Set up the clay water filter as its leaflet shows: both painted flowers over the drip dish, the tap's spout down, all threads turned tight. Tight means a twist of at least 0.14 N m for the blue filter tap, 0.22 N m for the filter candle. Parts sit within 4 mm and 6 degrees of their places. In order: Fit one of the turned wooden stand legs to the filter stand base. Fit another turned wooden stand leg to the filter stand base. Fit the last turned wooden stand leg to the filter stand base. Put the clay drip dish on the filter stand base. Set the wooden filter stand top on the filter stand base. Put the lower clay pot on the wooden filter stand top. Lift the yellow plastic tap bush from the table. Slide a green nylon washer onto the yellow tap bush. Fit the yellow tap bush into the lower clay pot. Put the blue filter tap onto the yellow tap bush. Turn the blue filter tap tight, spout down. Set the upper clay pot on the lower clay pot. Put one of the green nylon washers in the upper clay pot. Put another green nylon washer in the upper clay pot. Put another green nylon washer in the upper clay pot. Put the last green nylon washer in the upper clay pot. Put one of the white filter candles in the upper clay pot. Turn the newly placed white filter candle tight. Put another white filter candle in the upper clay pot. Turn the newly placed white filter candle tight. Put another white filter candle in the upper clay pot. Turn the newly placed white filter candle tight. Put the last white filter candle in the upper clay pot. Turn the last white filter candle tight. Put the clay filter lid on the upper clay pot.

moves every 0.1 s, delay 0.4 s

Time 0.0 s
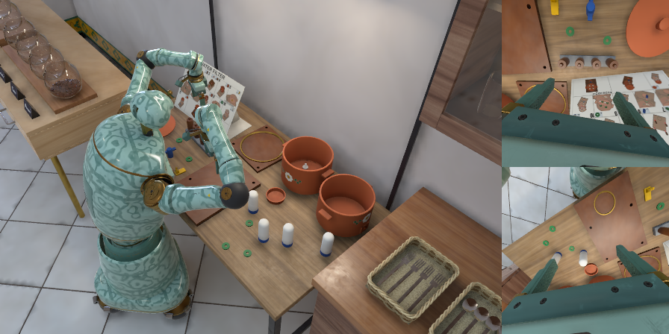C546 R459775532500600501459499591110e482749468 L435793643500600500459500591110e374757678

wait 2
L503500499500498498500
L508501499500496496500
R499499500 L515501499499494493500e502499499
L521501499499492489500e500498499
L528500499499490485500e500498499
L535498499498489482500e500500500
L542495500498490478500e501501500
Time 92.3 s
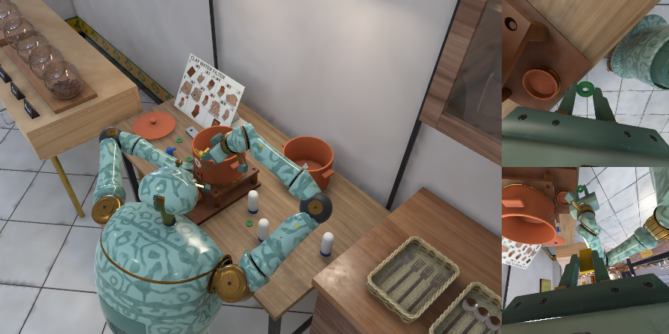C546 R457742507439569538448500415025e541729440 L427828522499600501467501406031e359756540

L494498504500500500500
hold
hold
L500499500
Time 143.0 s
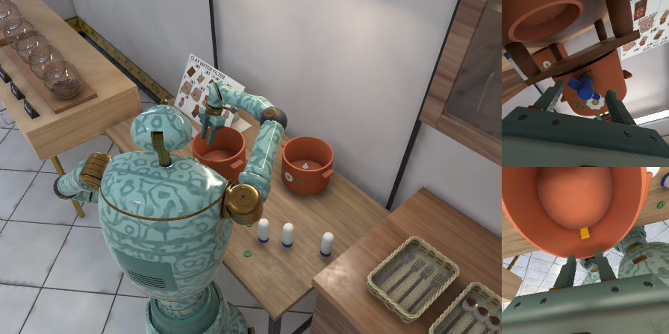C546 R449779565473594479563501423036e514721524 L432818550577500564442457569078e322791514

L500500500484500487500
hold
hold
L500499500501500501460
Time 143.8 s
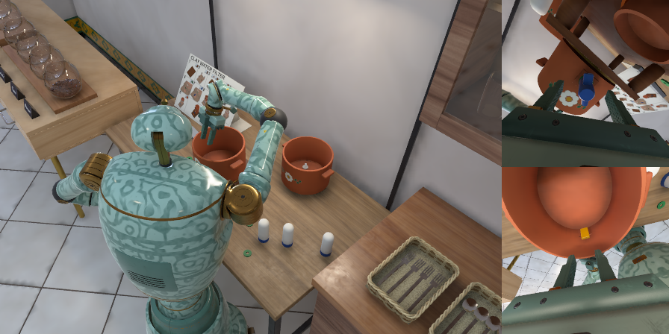C546 R449779565473594479563501423036e514721524 L431818550577500564443545569078e322792511

L500500500500500500494
hold
hold
hold
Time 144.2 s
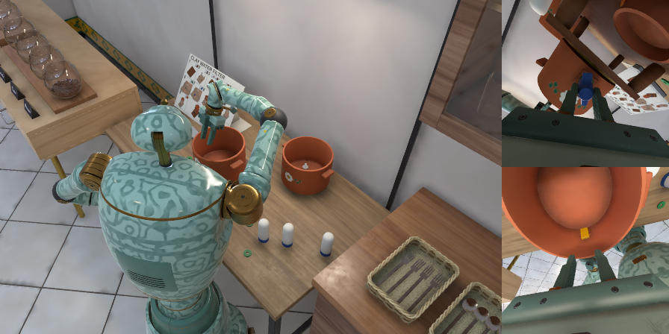C546 R449779565473594479563501423036e514721524 L432818550577500564443545569027e322792511

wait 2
L500500499511500509500
L500500499528500523500
L500500500539500532500
L500500500542500534500e501496509
L500500500542500534500
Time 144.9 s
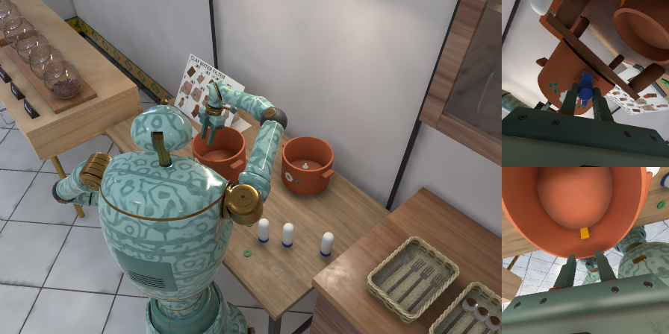C546 R449779565473594479563501423036e514721524 L432818550577500564441538571026e322792511

L500500500543500534500
L500500500543500535500
L500500500543499535500e502497509
L500500500543500534500
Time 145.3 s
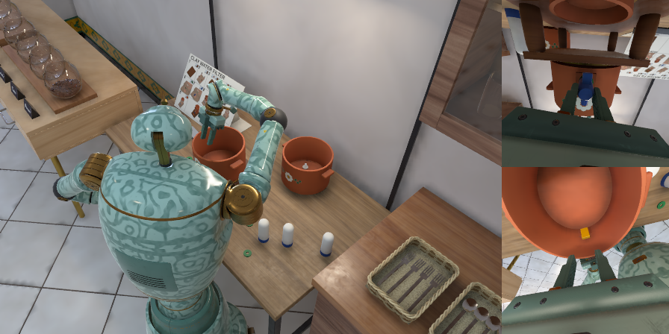C546 R449779565473594479563501423036e514721524 L432818550577500564441464572026e322791514

L500500500543500534500
L500500500543500535500
L500500500543500534500
L500500500543500534500e503496509
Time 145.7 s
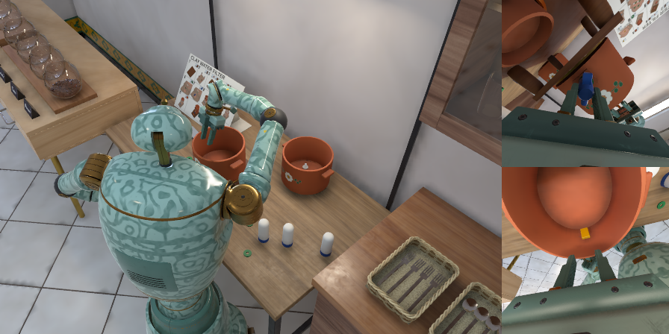C546 R449779565473594479563501423036e514721524 L432818550577500564475408530026e323790517

L500500500543500535500
L500499500543500535500
L500499500543500535500
L500500500543500535500e503496509
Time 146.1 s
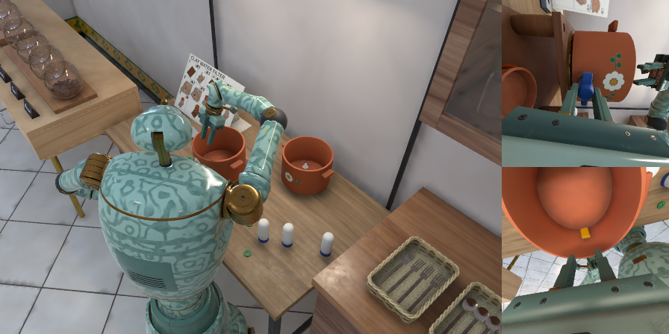C546 R449779565473594479563501423036e514721524 L432818550577499564525408469026e324789520

L500500500542500535500
L500500500543500535500
L500499500542500535500
L500499500532500526500
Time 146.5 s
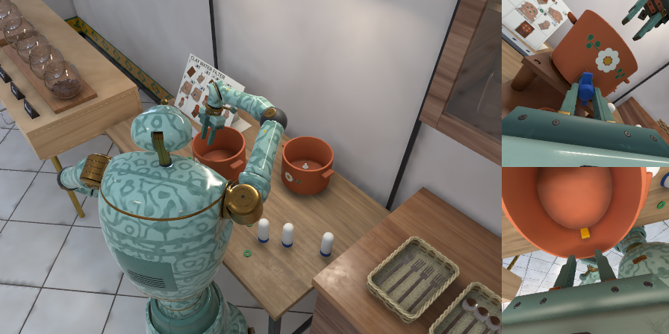C546 R449779565473594479563501423036e514721524 L432818550577500564560465428027e325787523

L501499499516500513500
hold
hold
L500500500500500500500
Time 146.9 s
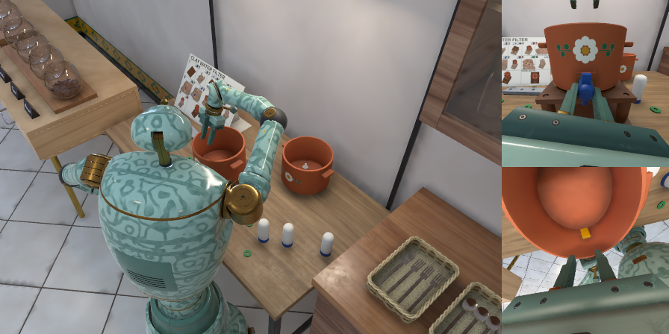C546 R449779565473594479563501423036e514721524 L432818550577500564560536428027e325786526

L500500500497501498500e501498503
L500500500495501496500
L500500499496500497500
hold
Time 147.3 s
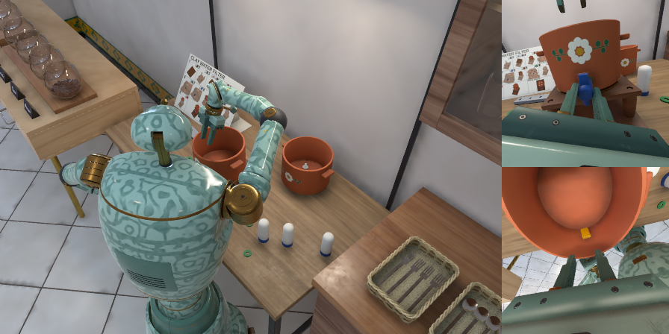C546 R449779565473594479563501423036e514721524 L432818550577500564559540430027e326786526

hold
hold
L501499500500500500525
hold
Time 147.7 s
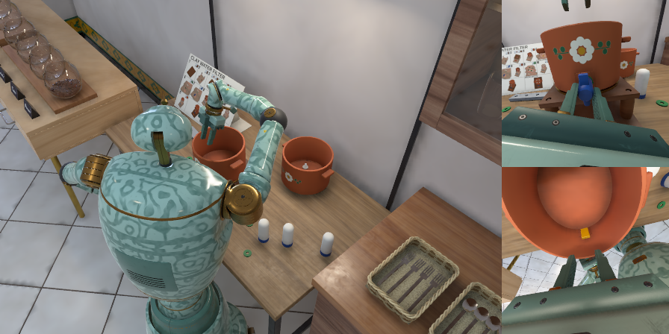C546 R449779565473594479563501423036e514721524 L432818550577500564560535428027e326786526

hold
hold
hold
hold
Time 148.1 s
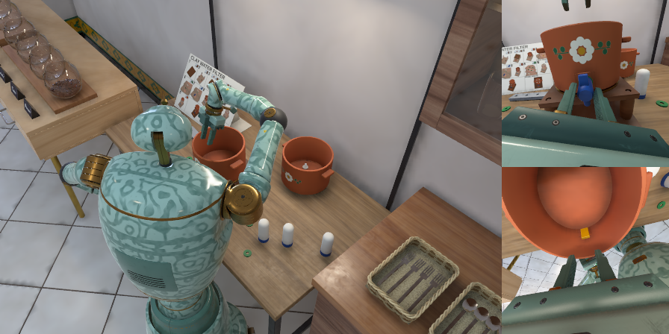C546 R449779565473594479563501423036e514721524 L432818550577500564560535428052e326786526

R507494516507497501500 L487500490
R515490533514493501500 L474500479
R524493546519490499500 L464499470
R531500552522489497500 L460497468500500500500
R538506553522489494500 L460488471498500502500
R543509551521489492500 L464478480497500504500
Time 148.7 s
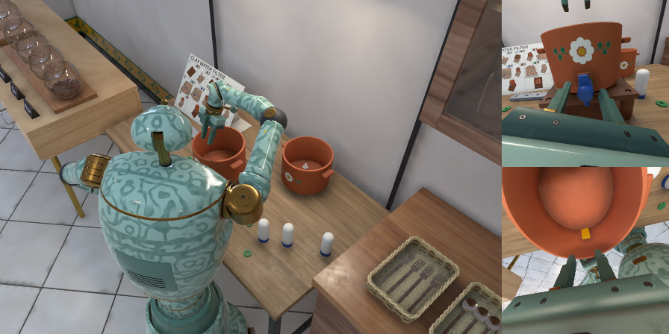C546 R451778570472595484565507425036e514720524 L428818548577500564560535428052e322784524

R546512547519489490500 L474473509496500505500
R549515543518489488500 L483472539495500506500
R552517538516490486500 L489473555494500507500
R554520533514490484500 L488475557494500507500
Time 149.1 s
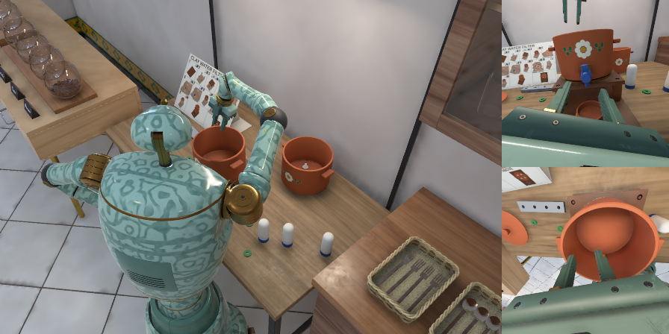C546 R464778591478597508577523440036e514722524 L412815535577504564559534427052e310772516

R554521527511491483500 L483475555494500507500
R552524521509492483500 L475475552494500508500
R543524515506493486500 L465473541494500508500
R532523509504495489500 L458471529495500507500
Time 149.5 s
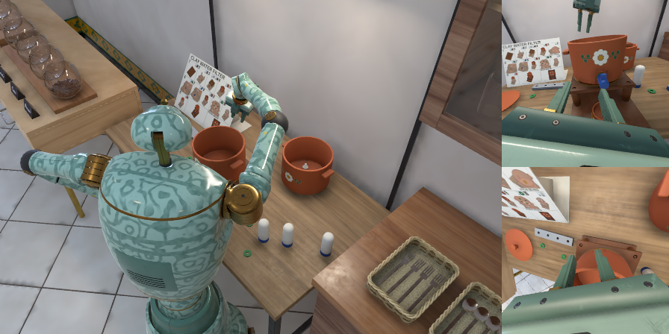C546 R485785609492595529589520458036e516727525 L405804551576516563556534424052e303752514

R517514504502497493500 L463478515495500507500e493476468
R506505501 L473488506496500506500
L480492502496500505500e495502477
L481493502496500505500e495510476
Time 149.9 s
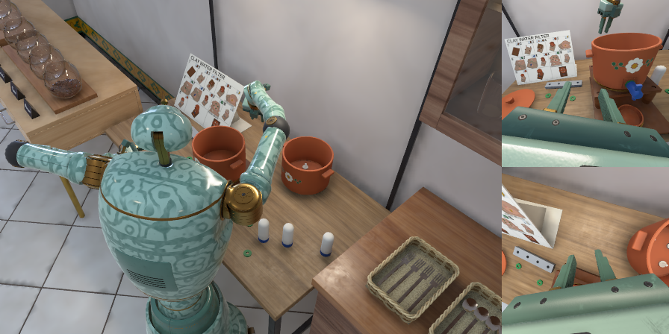C546 R504795617508592539595505470036e517734525 L392793571573530561552533421052e299736504

L482492501496500505500e496510476
L482491500496500505500e498504482
L478493500490500512500
L475494500484501520500
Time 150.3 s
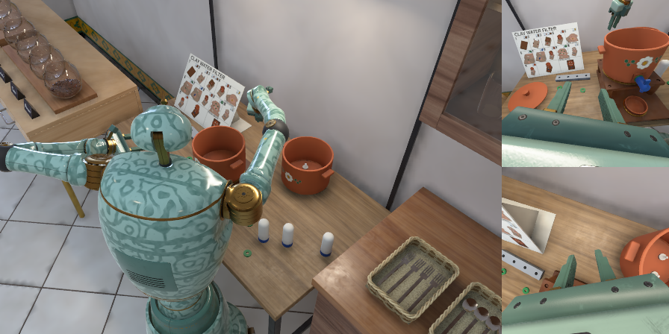C546 R507797618511591541596501472036e517735526 L381787574570541558549532419052e297736493

L478498499480500526500
L482500498479500528500
L486501497478500528500
L490501496479500527500
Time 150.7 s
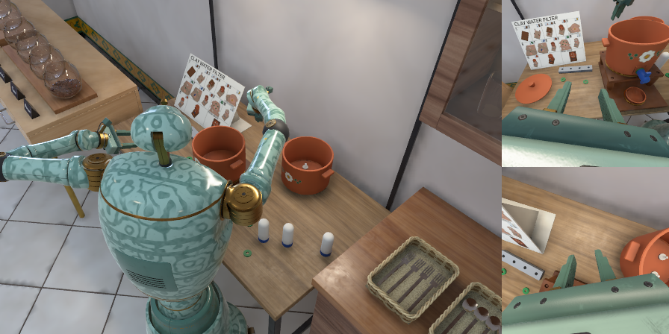C546 R507797618511591541596501472036e516735526 L372784574564556553545528415052e297733489

L493502496480499526500
L494502496482499524500
L496501496484500520500
L497500496487500516500
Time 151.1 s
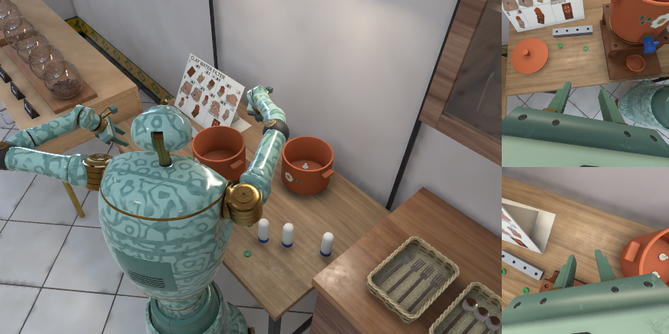C546 R507797618511591541596501472036e516735526 L365784573535589530537516408052e299735504

L499500497492500511500
hold
hold
hold
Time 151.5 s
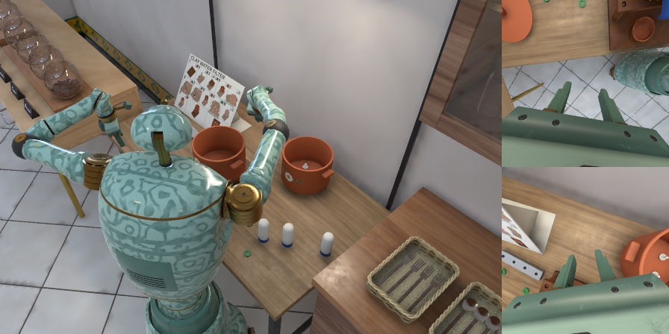C546 R507797618511591541596501472036e516735526 L362785572506600506535503406052e306744523

hold
hold
hold
L501500499
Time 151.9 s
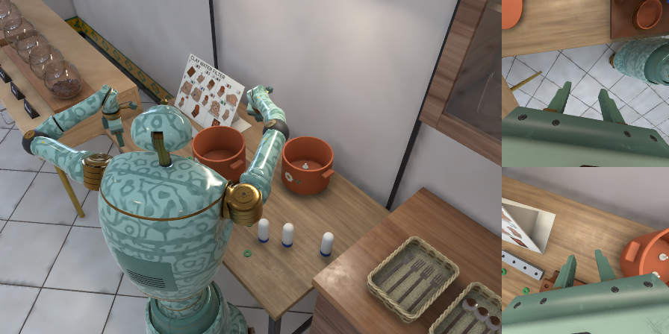C546 R507797618511591541596501472036e516735526 L362785571500600501535501406052e308745526

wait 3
B500501498
B501503490
B502506477
L500500500 B503510463
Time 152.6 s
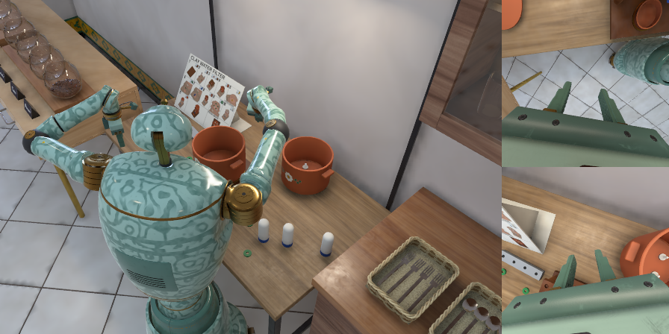C546 R507797618511591541596501472036e516735526 L362785571500600501535501406052e308745526

B505513451
B506516441
B506519432
B507520425
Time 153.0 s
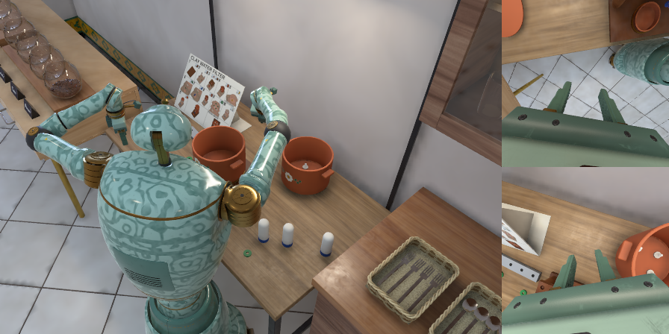C546 R516797614514591540594501466036e519735521 L368785576500600501529501404052e311745535

B508521423
B508521423
B507520426
B507518432
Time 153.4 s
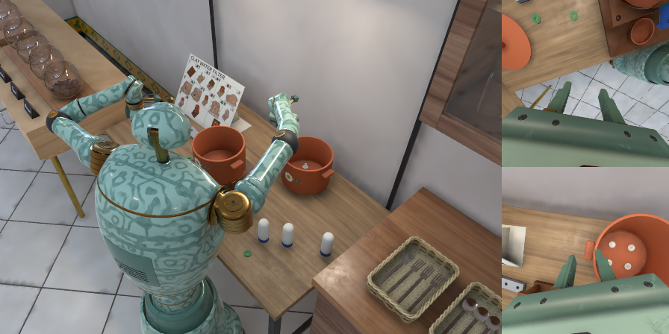C546 R539797599521591537586501449036e525735507 L387785590500600501510501400052e323745560

B506516440
B505514449
B503511462
L499499499500500500500 B502507476
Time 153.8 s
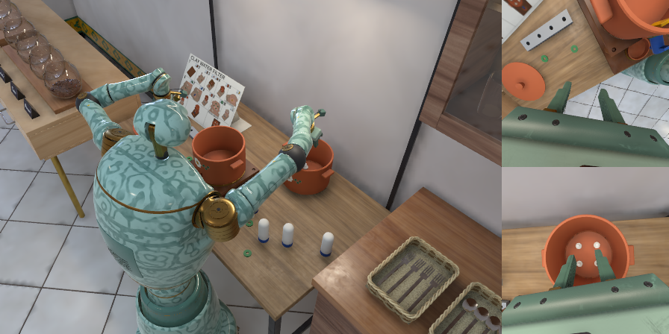C546 R562797577528591531573501431036e528735490 L412785601500600501488501401052e343745585

L499499499
hold
hold
hold
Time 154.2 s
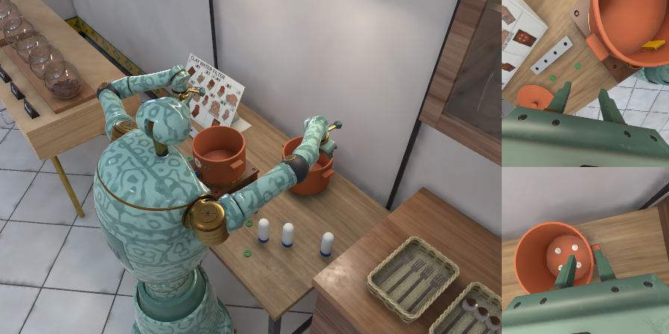C546 R572797563532591528564501423036e528735481 L426785605500600501477501403052e355745597

R500503500 L500502500
R500511500e505511499 L500510500e501510501
R500519500e510519497 L500518500e502519502
R500523500e513522496 L501522500e501522503
R500517500e512518496 L500518500500500500500e501519502
